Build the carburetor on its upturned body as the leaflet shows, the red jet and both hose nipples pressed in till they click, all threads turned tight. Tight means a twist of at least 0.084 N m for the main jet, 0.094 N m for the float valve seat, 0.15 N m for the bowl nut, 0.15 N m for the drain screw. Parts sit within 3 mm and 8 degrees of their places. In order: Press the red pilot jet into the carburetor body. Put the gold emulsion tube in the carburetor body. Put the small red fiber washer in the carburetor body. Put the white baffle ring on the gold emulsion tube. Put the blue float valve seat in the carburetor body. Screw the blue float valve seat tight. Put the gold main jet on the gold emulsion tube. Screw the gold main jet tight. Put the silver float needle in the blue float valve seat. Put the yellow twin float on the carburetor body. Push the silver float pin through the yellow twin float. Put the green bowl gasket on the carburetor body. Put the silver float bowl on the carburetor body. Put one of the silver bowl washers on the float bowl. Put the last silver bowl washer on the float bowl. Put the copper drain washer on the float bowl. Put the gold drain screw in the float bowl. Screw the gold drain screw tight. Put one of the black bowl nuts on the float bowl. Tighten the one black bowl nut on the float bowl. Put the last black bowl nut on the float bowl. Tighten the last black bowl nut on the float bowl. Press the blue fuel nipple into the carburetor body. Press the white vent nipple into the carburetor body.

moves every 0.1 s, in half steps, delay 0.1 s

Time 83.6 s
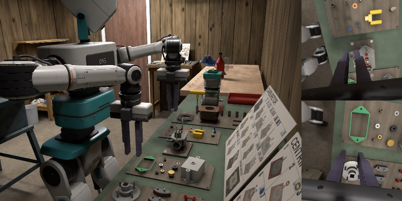C516 R487601436500600500593500464030e429526389 L527585496499600501593502464015e530521568

L522546436
L515552467
L505546491
L503528500
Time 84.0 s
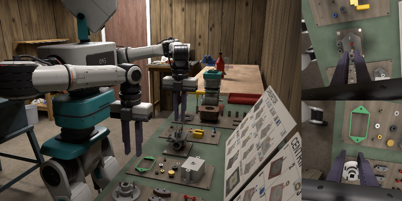C516 R487601436500600500593500464030e429526389 L531593485499600501593501464015e529526559

L500512500
L500502500
hold
hold
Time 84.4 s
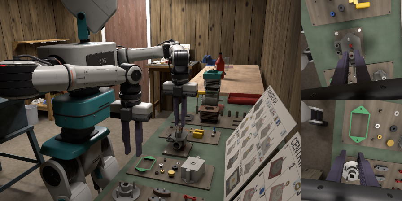C516 R487601436500600500593500464030e429526389 L531596485500600500593500464015e530527560

hold
L500510500
L500520500
L501520501
L500516500
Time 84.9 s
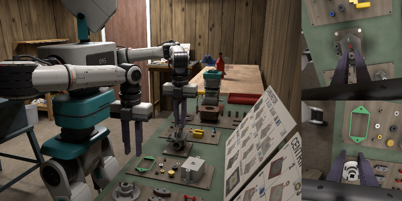C516 R487601436500600500593500464030e429526389 L531598485500600500593500464015e530528560

L500514500
L500516500
hold
hold
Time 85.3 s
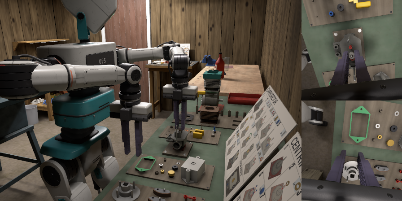C516 R487600436500600500593500464030e429526389 L531599485500600500593500464015e530529560

L500510500
L500504500
L500500500
L500496500
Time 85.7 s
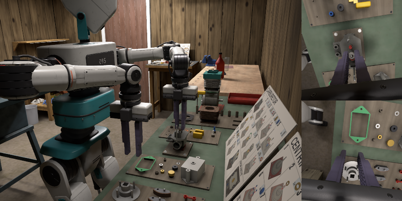C516 R487601436500600500593500464030e429526389 L531599485500600500593500464015e530529560

L500494500
L500496500
hold
hold
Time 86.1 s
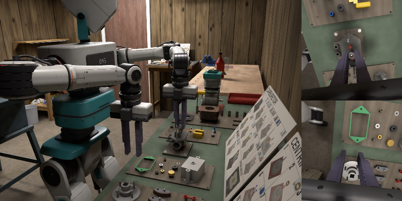C516 R487600436500600500593500464030e429526389 L531598485500600500593500464015e530528560

L500504500
L500510500
L499514499
L499512499
L500508500
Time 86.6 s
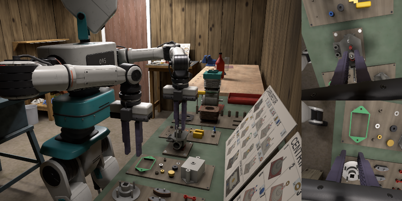C516 R487601436500600500593500464030e429526389 L531601485500600500593500464015e530529559

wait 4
L500500500500500500510
L500500500500500500506
hold
hold
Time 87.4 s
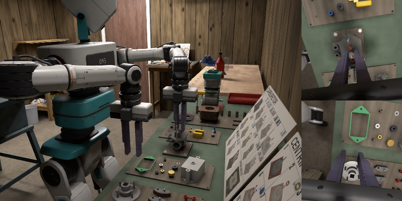C516 R487601436500600500593500464030e429526389 L531601485500600500593500464015e530530560

hold
hold
hold
hold
L500480500
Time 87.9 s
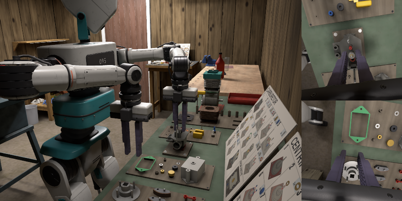C516 R487601436500600500593500464030e429526389 L531601485500600500593500464021e530530560

L500454500
L500428500
L499420507497504503500
L498440523486518515500
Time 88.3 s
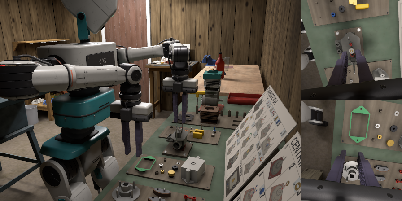C516 R487601436500600501593500464030e429526389 L531587485499600499593500463021e529523561

L498472542474534525500
L497494555468540531500
L495500555468542533500
L493502554470542532500
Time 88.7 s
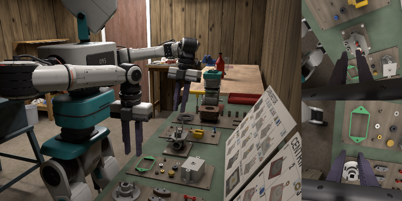C516 R487600436500600501593500464030e429526389 L530584496476595481578507438021e531531581

L495504555468542531500
L496508557467542532500
L496518557470540532500
L496544551474536528500
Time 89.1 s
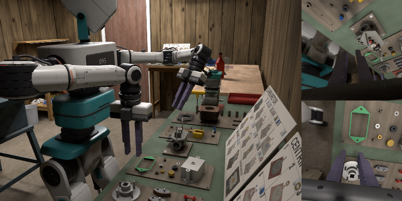C516 R487600436500600501593500464030e429526389 L529586508447580471554504416021e529542593

L497570541478530520500
L498586526488518513500e493542499
L499586510
L500570500
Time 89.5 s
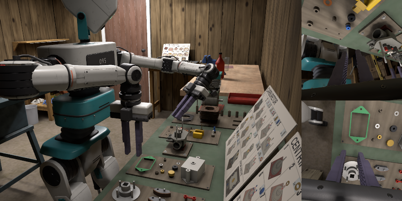C516 R487600436500600500593500464030e429526389 L529602514435570471541500409021e527552593

L500548500
L500524500
hold
hold
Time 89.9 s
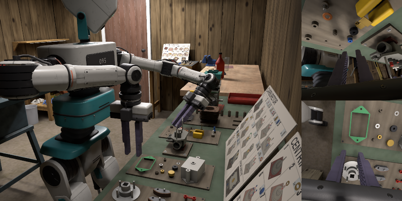C516 R487601436500600500593500464030e429526389 L529609514435571471541500409021e527554592

hold
hold
L501518499
L501536499
L500538500
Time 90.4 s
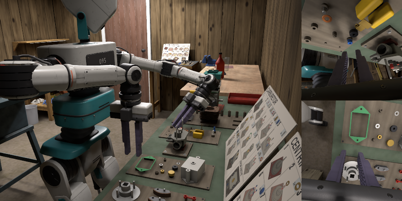C516 R487601436500600500593500464030e429526389 L529613514435571471541500409021e527556592

L499530501
L500516500
hold
L500500500
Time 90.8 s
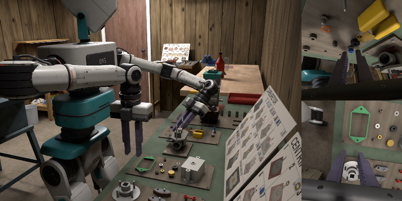C516 R487601436500600500593500464030e429526389 L529617514435571471541500409021e526557591

L500500500500500500487
hold
hold
hold
hold
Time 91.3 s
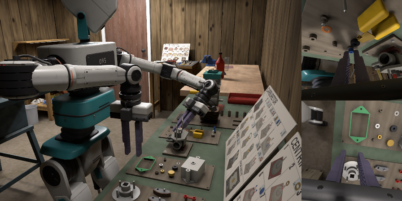C516 R487601436500600500593500464030e429526389 L529617514435571471541500409012e526557591

hold
L500494500500500500495
L500486500
L500472500
L500456500
L500434500
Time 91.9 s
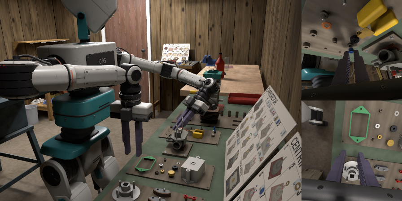C516 R487601436500600500593500464030e429526389 L529612514435571471541500409012e527555592

L500416497
L500406489500494500500
L499404477500484500500e505458513
L497414453499466501500
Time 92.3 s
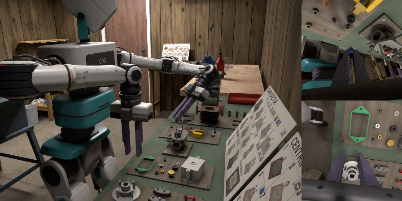C516 R487601436500600500593500464030e429526389 L529594512437571469544500410012e528547594

L498430429499450501500
L499456408499434501500
L501482394500422500500
L502504392500420500500
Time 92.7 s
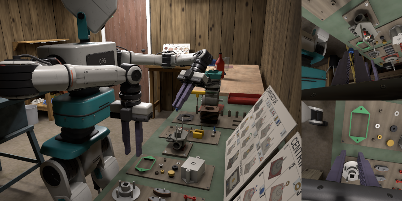C516 R487601436500600501593500464030e429526389 L529581495455572447576501436012e527543599

L504518405497426500500
L501548441494454500500e500502500
L501572476496482499500e497522500
L503570497e496530502
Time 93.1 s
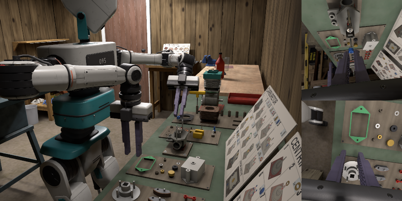C516 R487601436500600500593500464030e429526389 L529588479481571432596500473012e527544598

L501552501
L501526501
L500508500
hold
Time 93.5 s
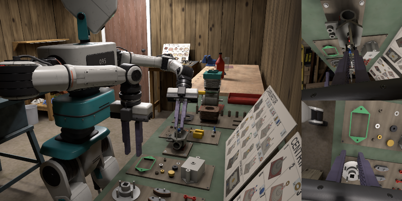C516 R487601436500600500593500464030e429526389 L529597479482571431597500474012e526547599

hold
L500506500
L500510500
L500512500
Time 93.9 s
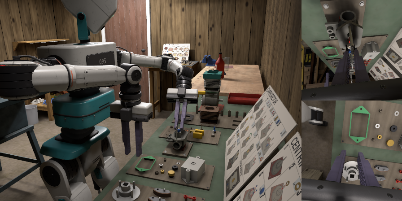C516 R487601436500600500593500464030e429526389 L529598479482571432597500474012e526548598

L500510500
L500506500
hold
hold
L500502500500512500500
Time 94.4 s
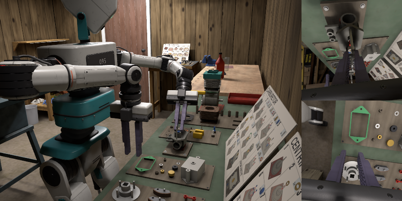C516 R487601436500600500593500464030e429526389 L529600479482571432597500474012e526549598

L500502500500524500500
L499502501500526500500
L499502501500524500500
L500502500501516499500
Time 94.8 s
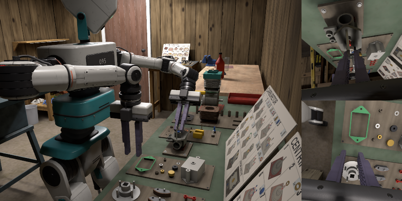C516 R487601436500600500593500464030e429526389 L529600479471570435591500459012e527551594

L500502500
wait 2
L500500500500500500500
L500500500500500500510
L500500500500500500505
hold
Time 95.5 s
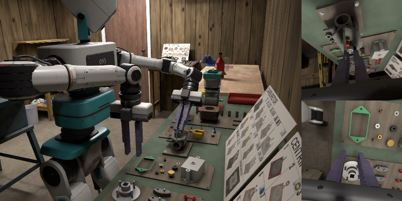C516 R487601436500600500593500464030e429526389 L529600479468571437589500454012e528551593

hold
hold
hold
hold
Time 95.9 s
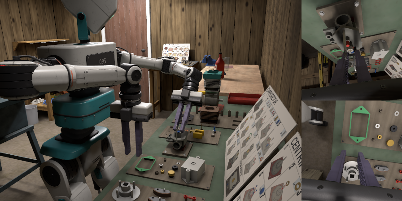C516 R487601436500600500593500464030e429526389 L529600479468571437589500454017e528551593

hold
L500478500
L500454500
L500430500500502497500
L500420503501510493500
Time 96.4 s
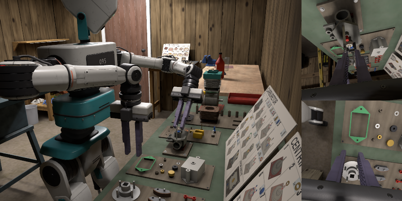C516 R487601436500600500593500464030e429526389 L529593479468571437589500454017e528547593

L500442511501528482500
L499476518503548470500
L501496520505556463500
L502500521504558460511e506472473
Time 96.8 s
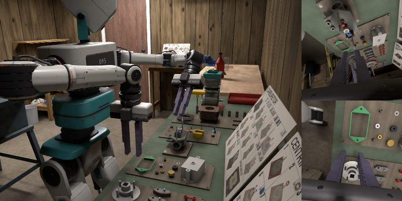C516 R487601436500600500593500464030e429526389 L529583482466577447573487433017e530541588

L502500521503558462500
L504500523503556462522
L505502521504556460500
L505502521504558460522
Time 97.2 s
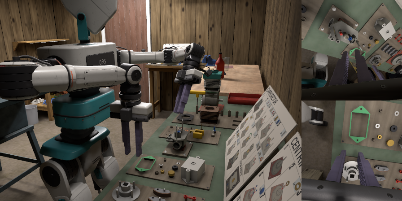C516 R487601436500600500593500464030e429527389 L529583487471588463532473409037e531536583

L505500521505558463500
L506502520505556463510
L508514518503552465500
L506532514502544469511
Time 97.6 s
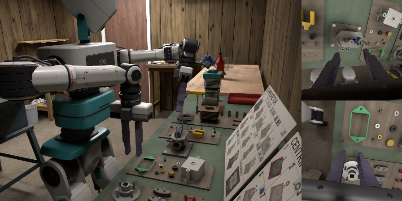C516 R487601436500600500593500464030e429527389 L531583491485596476483474405059e531533580

L503560508502526480500
L502580504501510493510e499528504
L503570500e499526507
L500548500
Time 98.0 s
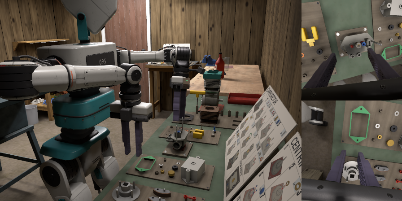C516 R487600436500600501593500464030e429526389 L531597493492598479464478409080e531537581

L500526500
hold
hold
hold
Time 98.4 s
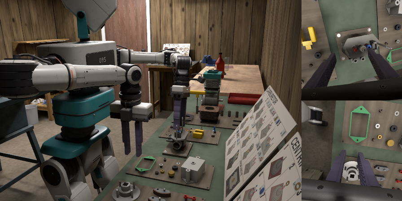C516 R487601436500600500593500464030e429525389 L531602493492597479464478409080e531539582

hold
L499512499
L501522499
L510518495
L522514494
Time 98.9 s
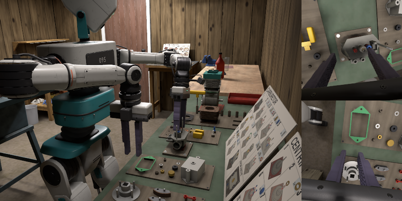C516 R487600436500600500593500464030e429525389 L532603492492597478464476410080e531540582

L529514492
L529512489
L518504495
L503496500
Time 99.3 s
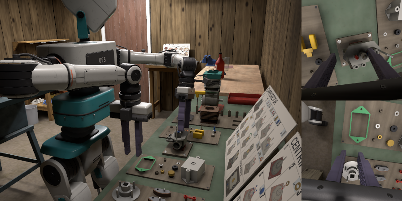C516 R487601436500600500593500464030e429526389 L536603490491597478464476410080e531540580

L482494508
L465496514
L472508512
L493518504
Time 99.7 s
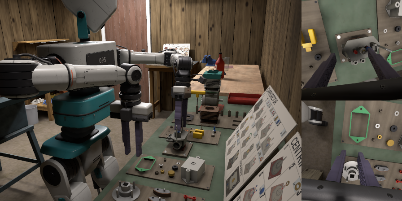C516 R487600436500600500593500464030e429525389 L531603492493597479464478409080e531540582

L510516495
L521514492
L531514488
L531512488
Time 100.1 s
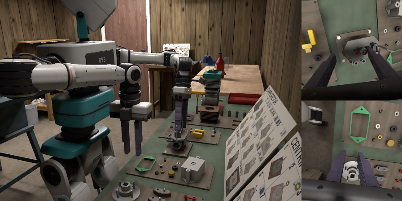C516 R487600437500600500593500464030e429525389 L534603491491597477464476410080e531540581

L520504494
L504496498
L480494506
L465496514
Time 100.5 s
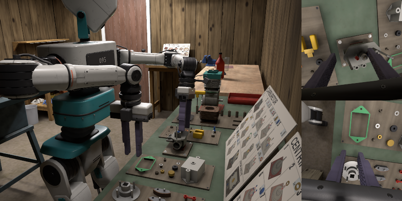C516 R487601436500600501593500464030e429526389 L535602491492597479464477409080e531540580

L475508512
L493518504
L510516495
L521514492
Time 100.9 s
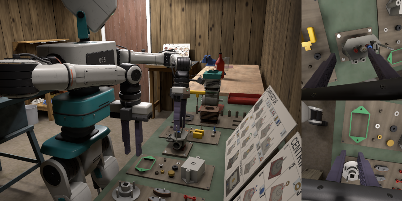C516 R487600437500600500593500464030e429525389 L532603492492597478464476410080e531541582

L528514488
L528512488
L517504494
L504496498
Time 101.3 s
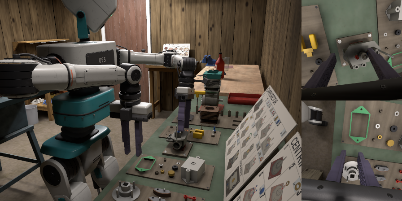C516 R487601436500600500593500464030e429526389 L536603491491597478464476410080e531541580

L482494508
L465496514
L473508511
L493518504
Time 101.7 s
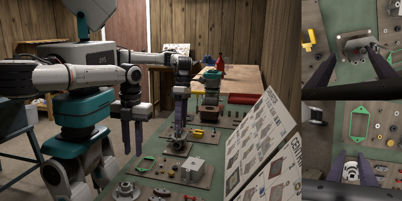C516 R487600436500600500593500464030e429525389 L531603492493597479464478409080e531540581

L511516497
L521514492
L529514489
L528512491504498501500
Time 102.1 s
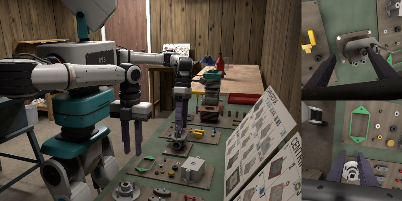C516 R487600436500600500593500464030e429525389 L534603491491597477464476410080e531541581

L520504494
L504496498
L482494505
L465496514
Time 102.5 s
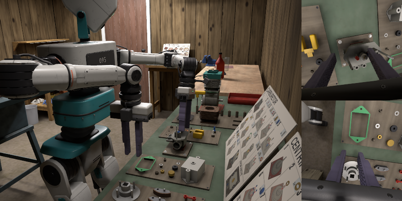C516 R487601436500600501593500464030e429526389 L535603491491597479465477409080e531540580

L475508512
L493518504
L510516495
L521514492
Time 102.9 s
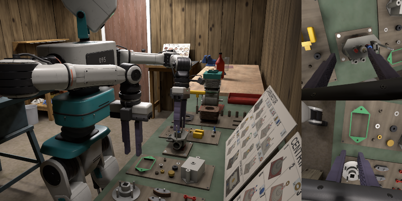C516 R487600436500600500593500464030e429525389 L532603492492597478465476410080e531541582

L528514491
L528512488
L518504492e502490483
L506496497
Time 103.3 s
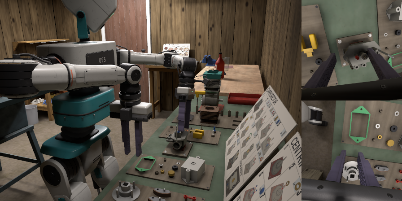C516 R487601436500600500593500464030e429526389 L536603491491597478464476410080e531540579

L501494499
L500494500
hold
hold
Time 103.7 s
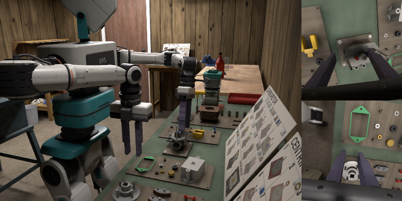C516 R487600436500600500593500464030e429526389 L536602491492597479465477409080e531539579

L480500506
L462502514
L472510512
L493518504
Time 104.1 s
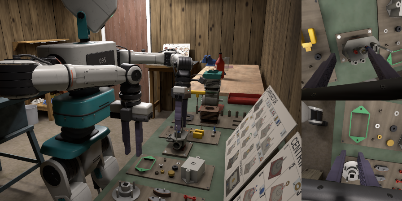C516 R487600436500600500593500464030e429526389 L531603493492597479465478409080e531540581

L510516495
L521514492
L529514489
L528512491
